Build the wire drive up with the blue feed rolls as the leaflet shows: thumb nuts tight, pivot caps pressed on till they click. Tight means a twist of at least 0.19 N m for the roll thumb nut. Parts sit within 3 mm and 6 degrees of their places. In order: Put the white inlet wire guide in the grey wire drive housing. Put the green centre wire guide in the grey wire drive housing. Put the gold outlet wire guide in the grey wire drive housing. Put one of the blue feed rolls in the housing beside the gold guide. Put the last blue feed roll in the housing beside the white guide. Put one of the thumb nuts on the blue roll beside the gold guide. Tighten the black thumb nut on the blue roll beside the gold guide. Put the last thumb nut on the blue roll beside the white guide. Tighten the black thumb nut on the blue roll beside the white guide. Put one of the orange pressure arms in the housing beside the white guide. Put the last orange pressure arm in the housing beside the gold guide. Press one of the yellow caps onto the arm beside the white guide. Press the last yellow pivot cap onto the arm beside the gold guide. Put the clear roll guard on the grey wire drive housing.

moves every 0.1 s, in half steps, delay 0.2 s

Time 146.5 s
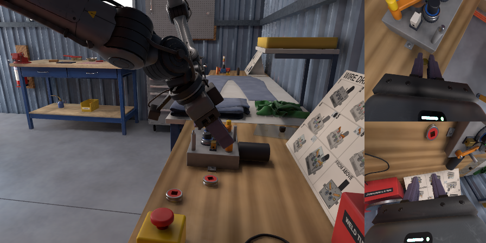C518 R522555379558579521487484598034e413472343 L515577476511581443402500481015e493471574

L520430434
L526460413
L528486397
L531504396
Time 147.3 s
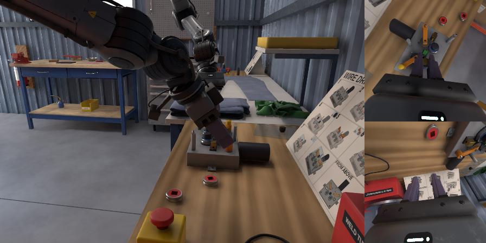C518 R522555379558579521487484598034e413472343 L525560442511581442402500481015e503485553

L525518417
L520520432
L512522455
L507522473
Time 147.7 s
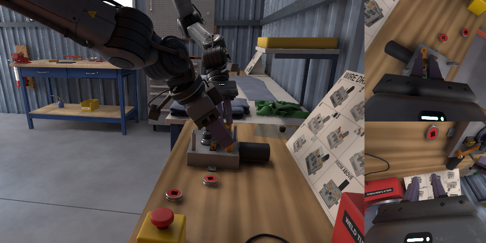C518 R522555379558579521487484598034e413472343 L531564422511581443402500481015e508491535

L504514491
hold
hold
L500500500
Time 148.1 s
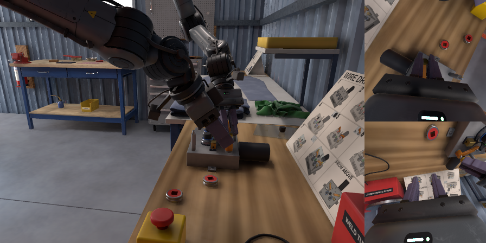C518 R522555379558579521487484598034e413472343 L532568417511581443402500481015e508492530

hold
L500504500
L500506500498500500500
L500506500
L500508500
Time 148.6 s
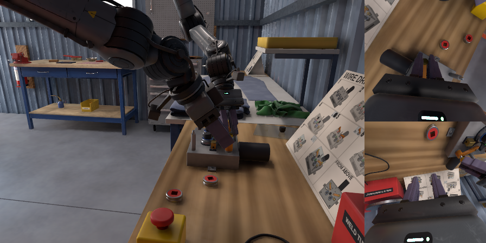C518 R522555379558579521487484598034e413472343 L532569417511581442402500481015e508492530

L500508500
L498506500
L500508500
L500510500e493504495
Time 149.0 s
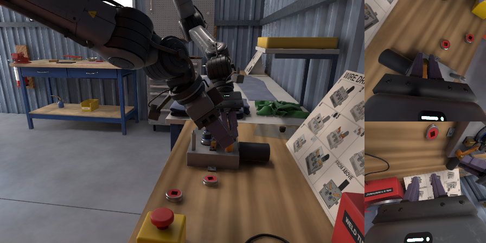C518 R522555379558579521487484598034e413472343 L532570417511581442402500481015e508492530

L500510500
L500514500
hold
L500512500
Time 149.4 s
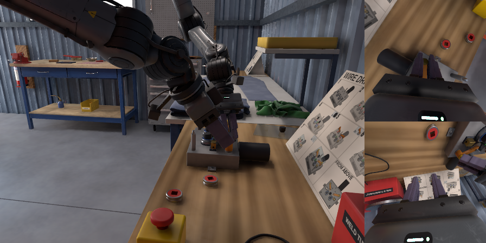C518 R522555379558579521487484598034e413472343 L532571417511580442402500481015e507493529

hold
hold
L500506500
L500500500
L500498500
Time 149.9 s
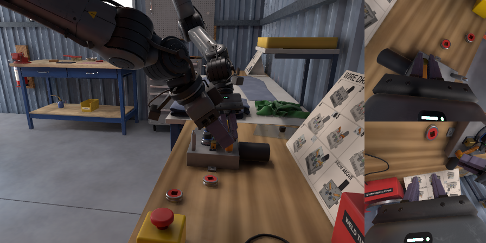C518 R522556379558579521487484598034e413472343 L532571417511580442402500481015e507493530

hold
hold
L500498500500500500515
L500498500500500500510
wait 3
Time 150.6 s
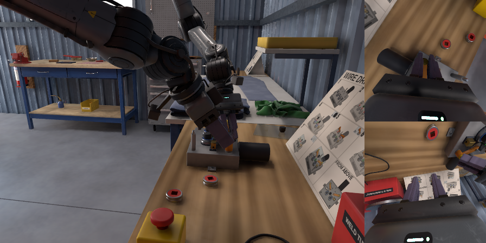C518 R522555379558579521487484598034e413472343 L532571417512581442402501481015e507493529

hold
L503490505501498504500
L508470510501490508500
L521468520501476518515
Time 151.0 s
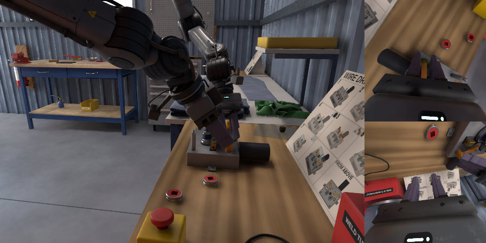C518 R522555379558579521487484598034e413472343 L532570417511581442402499481025e507492530

L531482534505458531500
L543494544505442540500
L548502549505436541500e476510498
L547508553507436542500
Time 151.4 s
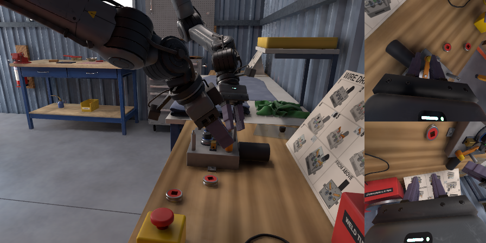C518 R522555379558579521487484598034e413472343 L539565424510584447414480452038e506493532

L546508551507434540500
L548508549508432536500
L548510551508432536500
L548510551506432534500e488510474
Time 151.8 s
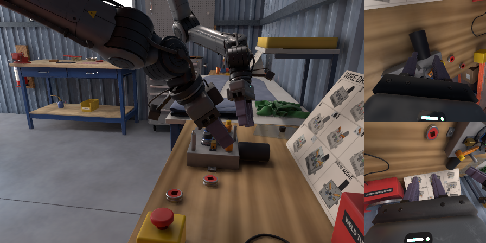C518 R522555379558579521487484598034e413472343 L550567435508589456457463417040e502495530

L548510551507430532500
L546512551509430530500
L550510550509430528500
L550510550510428526500
